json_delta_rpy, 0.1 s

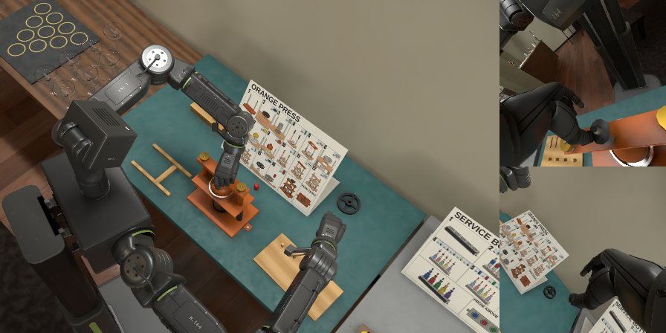R 561 -316 377, 35 25 -91, 74 52 42, 23, tips 12 15 104, 13 64 105, 5 37 62, -8 34 55, -18 33 50. L 434 11 251, -1 0 -100, 81 58 -1, 28, tips 8 -12 104, 12 -68 105, 6 -36 62, -8 -34 55, -18 -32 49. Base. Camera 32 -661 1622, 31 42 -85, 84 -53 5

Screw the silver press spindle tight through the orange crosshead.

{"left": {"position": {"x": -3.9, "y": 2.7, "z": -0.1}, "grip": 0.28, "thumb": {"thumb_x": 1.8, "thumb_y": 0.0, "thumb_z": -0.1}}, "base": {"forward": 0.2, "left": -0.1, "turn_left": 0.0}}
